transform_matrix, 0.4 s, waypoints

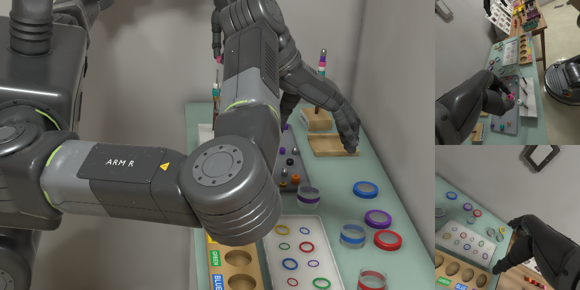R 471 -98 1054, 0 0 -100, 100 0 0, 96, tips 15 -12 123, 21 106 124, 4 106 125, -13 107 122, -28 104 102. L 375 410 986, -16 -7 -99, -42 91 0, 4, tips 15 -34 124, 15 -62 126, 7 -44 71, -10 -41 63, -21 -39 57. Base. Camera 235 -1071 1584, 8 87 -48, 100 -7 4
right matrix: 0.001 1.000 -0.002 0.471 1.000 -0.001 -0.001 -0.098 -0.001 -0.002 -1.000 1.054; gripper: 0.096; thumb: 0.015 -0.012 0.123; index: 0.021 0.106 0.124; middle: 0.004 0.106 0.125; ring: -0.013 0.107 0.122; little: -0.028 0.104 0.102
left matrix: -0.893 -0.422 -0.156 0.375 -0.415 0.907 -0.074 0.410 0.172 -0.001 -0.985 0.986; gripper: 0.004; thumb: 0.015 -0.034 0.124; index: 0.015 -0.062 0.126; middle: 0.007 -0.044 0.071; ring: -0.010 -0.041 0.063; little: -0.021 -0.039 0.057
base: 0.000 0.000 0.000

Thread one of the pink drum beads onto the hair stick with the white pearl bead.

right matrix: 0.001 1.000 -0.002 0.471 1.000 -0.001 -0.002 -0.098 -0.002 -0.002 -1.000 1.055
left matrix: -0.893 -0.421 -0.159 0.372 -0.414 0.907 -0.073 0.408 0.175 0.001 -0.985 0.981; gripper: 0.000; thumb: 0.015 -0.037 0.123; index: 0.015 -0.059 0.125
